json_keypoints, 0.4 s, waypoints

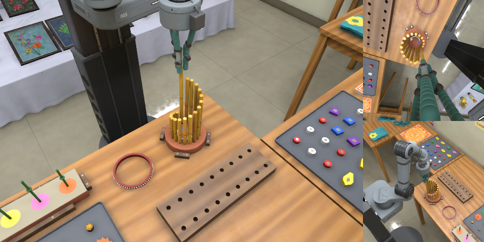R 413 -13 276, 1 0 -100, -51 -86 -1, 11. Base. Camera 879 -428 752, -49 44 -75, 67 74 -1
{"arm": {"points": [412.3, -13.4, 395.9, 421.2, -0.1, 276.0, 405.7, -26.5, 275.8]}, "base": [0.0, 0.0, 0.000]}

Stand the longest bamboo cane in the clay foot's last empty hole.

{"arm": {"points": [412.5, -13.3, 373.9, 420.6, -1.5, 254.0, 406.9, -24.8, 253.8]}}
